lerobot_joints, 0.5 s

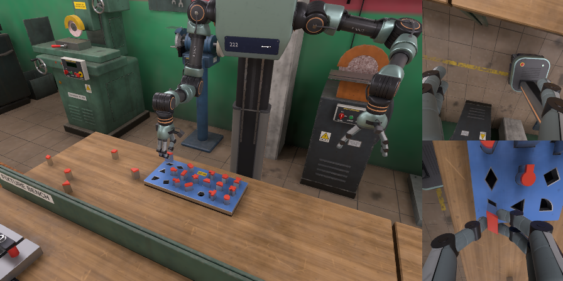R joints 6 6 98 5 -103 10, 453 -269 77, 2 -1 -100, 99 -15 2, 9, tips 0 -14 145, 12 13 146, -12 13 146. L joints -23 84 112 -105 71 -67, 369 466 190, 0 0 -100, 0 -100 0, 126, tips 0 75 145, 12 -74 147, -12 -74 147. Torso joints 909. Base. Camera 1303 161 730, -82 -23 -53, -28 96 0
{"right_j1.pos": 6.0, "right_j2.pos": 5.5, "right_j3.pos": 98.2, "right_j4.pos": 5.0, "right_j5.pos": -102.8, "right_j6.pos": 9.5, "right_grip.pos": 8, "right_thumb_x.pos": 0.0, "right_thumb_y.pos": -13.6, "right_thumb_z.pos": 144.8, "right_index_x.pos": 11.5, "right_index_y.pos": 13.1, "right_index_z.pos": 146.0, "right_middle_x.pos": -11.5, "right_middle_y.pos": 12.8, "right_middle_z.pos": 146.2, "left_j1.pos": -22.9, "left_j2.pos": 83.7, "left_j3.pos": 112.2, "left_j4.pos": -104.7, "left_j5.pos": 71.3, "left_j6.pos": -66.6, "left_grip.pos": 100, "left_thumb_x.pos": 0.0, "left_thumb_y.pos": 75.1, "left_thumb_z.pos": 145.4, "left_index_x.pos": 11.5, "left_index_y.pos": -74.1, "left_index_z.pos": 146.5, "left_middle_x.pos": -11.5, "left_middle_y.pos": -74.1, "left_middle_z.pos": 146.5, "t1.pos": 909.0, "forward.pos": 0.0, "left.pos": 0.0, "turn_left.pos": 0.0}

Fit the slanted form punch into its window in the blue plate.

{"right_j1.pos": 5.7, "right_j2.pos": 5.5, "right_j3.pos": 96.6, "right_j4.pos": 5.3, "right_j5.pos": -100.8, "right_j6.pos": 10.0, "right_grip.pos": 0, "right_thumb_x.pos": 0.0, "right_thumb_y.pos": -4.5, "right_thumb_z.pos": 140.9, "right_index_x.pos": 11.5, "right_index_y.pos": 5.7, "right_index_z.pos": 143.3, "right_middle_x.pos": -11.5, "right_middle_y.pos": 5.5, "right_middle_z.pos": 143.4, "left_j1.pos": -23.0, "left_j2.pos": 83.8, "left_j3.pos": 112.2, "left_j4.pos": -104.6, "left_j5.pos": 71.1, "left_j6.pos": -66.6, "left_grip.pos": 100, "left_thumb_x.pos": 0.0, "left_thumb_y.pos": 75.2, "left_thumb_z.pos": 145.4, "left_index_x.pos": 11.5, "left_index_y.pos": -74.1, "left_index_z.pos": 146.5, "left_middle_x.pos": -11.5, "left_middle_y.pos": -74.1, "left_middle_z.pos": 146.5, "t1.pos": 909.0, "forward.pos": 0.0, "left.pos": -0.1, "turn_left.pos": 0.0}
